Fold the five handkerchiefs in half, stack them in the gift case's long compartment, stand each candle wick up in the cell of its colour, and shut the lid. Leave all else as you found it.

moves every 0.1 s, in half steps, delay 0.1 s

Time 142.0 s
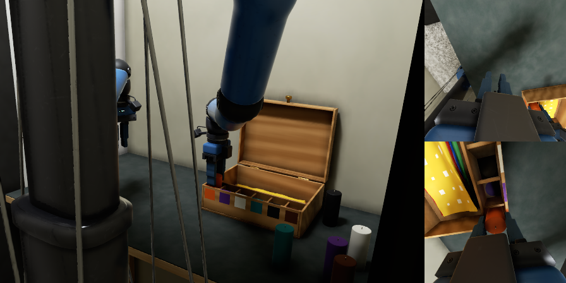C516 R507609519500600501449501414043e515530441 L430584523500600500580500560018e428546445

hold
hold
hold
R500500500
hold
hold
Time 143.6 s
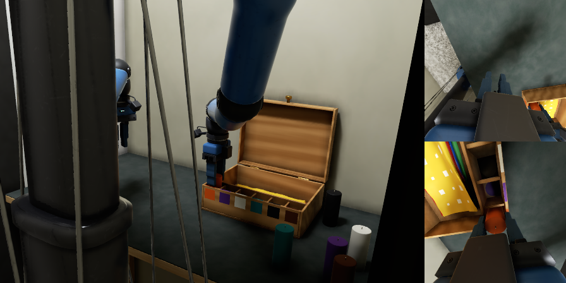C516 R506609519500600500449501414047e515530442 L430584523500600500580500560018e428546446

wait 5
R501500498
hold
hold
hold
R500480497
R502458494500500500504
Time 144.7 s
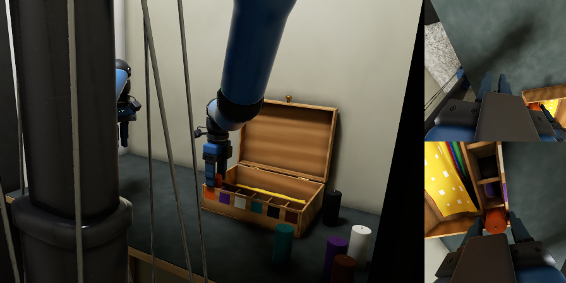C516 R507609519500600500449501414060e515530441 L430584523500600500580500560018e428546445

R515442481
R530438462
R542458444
R549484432
R556496427497498500500
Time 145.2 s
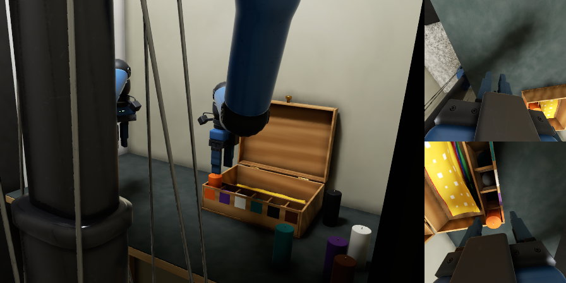C516 R512596511500600501449501414064e518536431 L430584523501600500580500560018e428546446

R558498424
R561500420
R562500419500498500500
R563498417
R563498414
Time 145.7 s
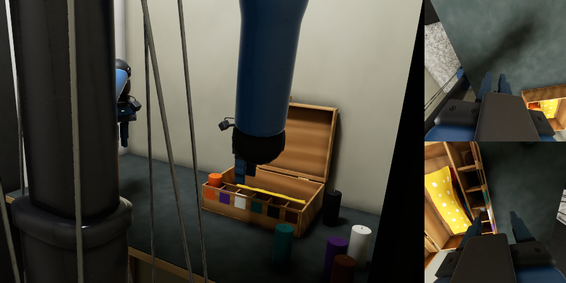C516 R529595490500600500450500413064e523544410 L430584523500600500580500560018e428546446

R563500414
R563502417498498499500
R562502419
R561500420
R561502420
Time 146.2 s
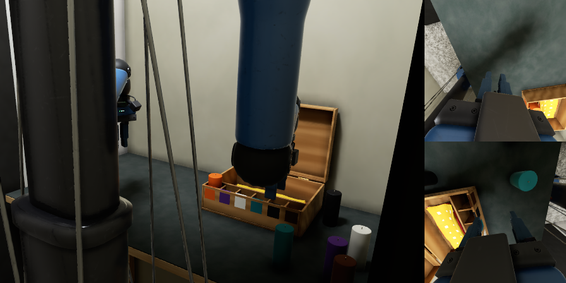C516 R546595466499600500451500413064e521546391 L430584523500600500580500560018e428546446

R562504422
R562506422
R562508422
R561510423
R558510424
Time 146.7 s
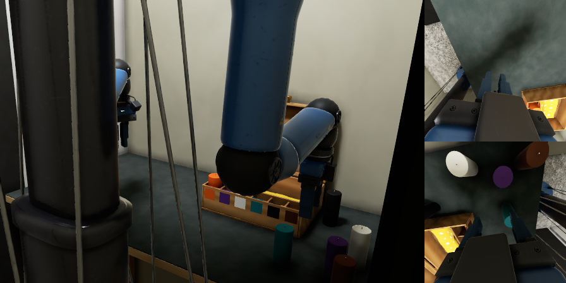C516 R563596444499600500451500413064e514545382 L430584523500600500580500560018e428546446

R548508439
R535506456
R519504476
hold
hold
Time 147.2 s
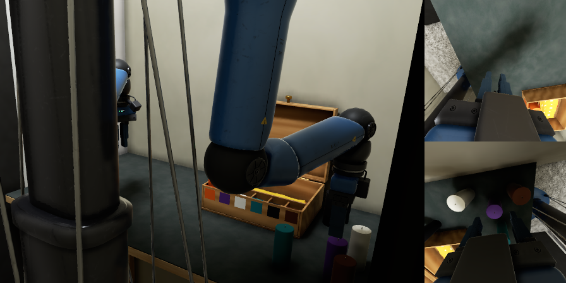C516 R574598430499600500451500413064e510545382 L430584523500600500580500560018e428546445

hold
hold
R502508501
R504518501500500500497
R504528501
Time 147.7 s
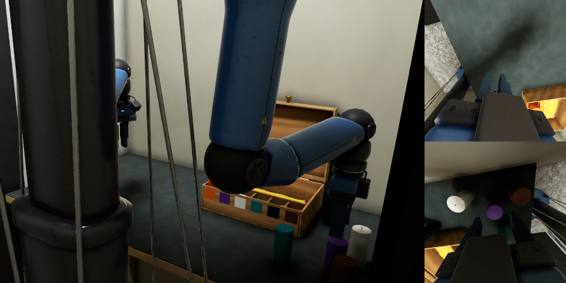C516 R574599430500600500451500413064e510545382 L430584523500600500580500560018e428546445

R504534501
R502538501
R500536500
R500528500501500498497
R500520500
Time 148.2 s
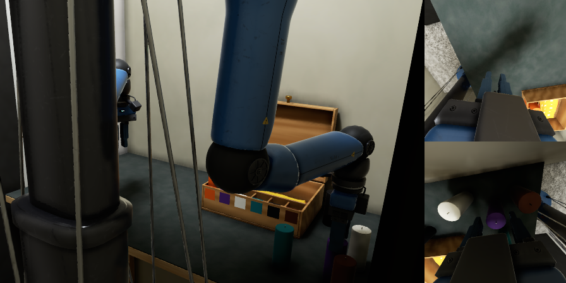C516 R575608430500600500451500413061e511545383 L430584523500600500580500560018e428546445

R500512500
hold
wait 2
R498498499500500500479
hold
R500500500
